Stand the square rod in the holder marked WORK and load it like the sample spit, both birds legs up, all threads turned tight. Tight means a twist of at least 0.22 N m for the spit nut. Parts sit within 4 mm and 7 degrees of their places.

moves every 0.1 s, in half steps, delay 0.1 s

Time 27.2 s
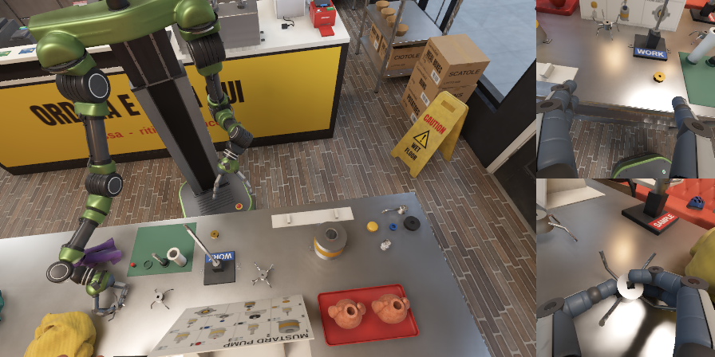C555 R341752282554550432432479430017t500483626i512510626m488523631e318708392 L444729385510561421401499487126t500575645i512426646m488426646e421721506

R500432502t500500502i500505503m500491497
R502452502t500499501i500505503m500492497
Ri500505502m500494497
Rt500501500m500495498
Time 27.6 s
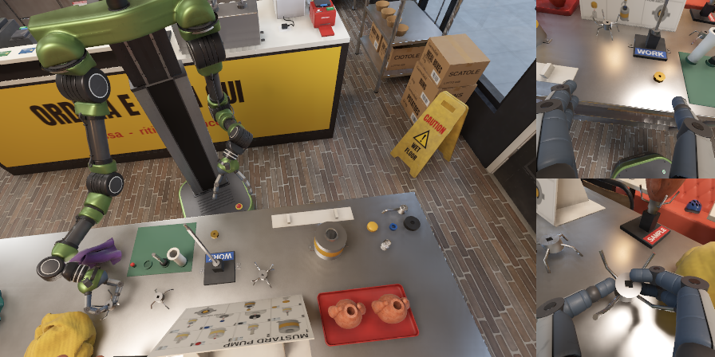C555 R341742282554550432431479430022t500479629i512515629m488521631e318708392 L444729385510561421401499487126t500575645i512426646m488426646e421721506

Rt500501500i500503501
Rm500496499
R504492504t500501500m500497499
R522470514498506500500
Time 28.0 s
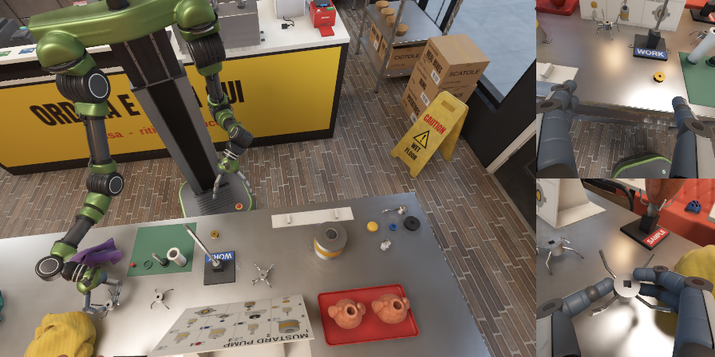C555 R341742282554550432431479430025t500478630i512518630m488521631e318709392 L444729385510561421401499487126t500575645i512426646m488426646e421721506

R546442527498510502500
R571414545498516502500t500501499i500501500
R587394558500522502500
R595384568500526500500
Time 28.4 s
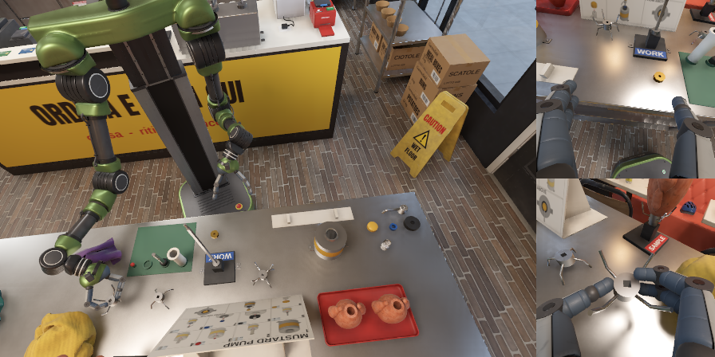C555 R349732287548550428427478435025t500477630i512518630m488521631e324714401 L444729385510561421401499487126t500575645i512426646m488426646e421721506

R597380570502526500500t500502499i500499500
R597380570502524498500t500504498i500498499m500495498
R595380566502524498500t500505498
R595380566500522500500
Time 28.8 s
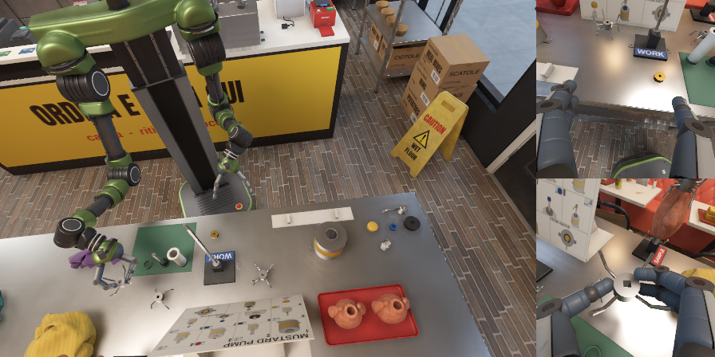C555 R368709299535552422417479448024t500478629i512517629m488521631e331718409 L444729385510561421401499487126t500575645i512426646m488426646e421721506

R593380564500522500500t500503499
R593380564498520502500t500502499
R593378564496518502500t500501500i500501501
R593376562494518500500m500496498 L500498502
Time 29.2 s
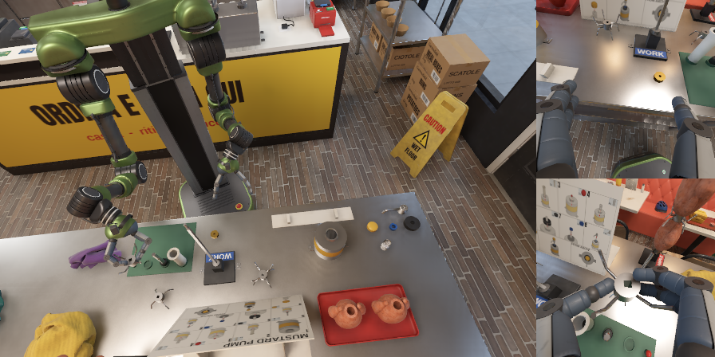C555 R382691308525552418412477458023t500479629i512517629m488521631e339716407 L444729385510561421401499487126t500575645i512426646m488426646e421721506

R591378564494520500500
R591380564496522498500
R593380566496524498500m500497499
R599384566498526496500t500501500
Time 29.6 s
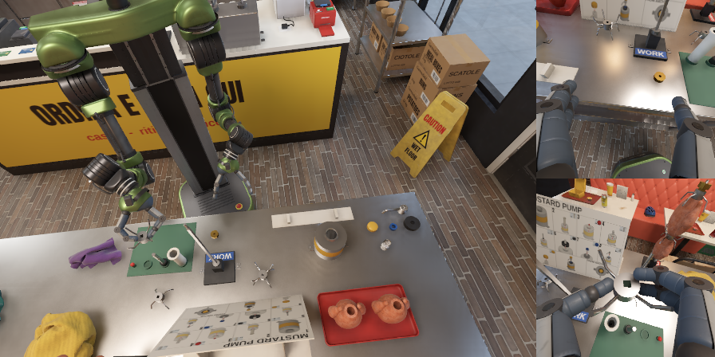C555 R398670318515549414408476470024t500478630i512518630m488521631e354710401 L444729385510561421401499487126t500575645i512426646m488426646e421721506

R607392564500528494500i500501500
R621410556502530494500
R629432544504528498500
R620460526502524502500
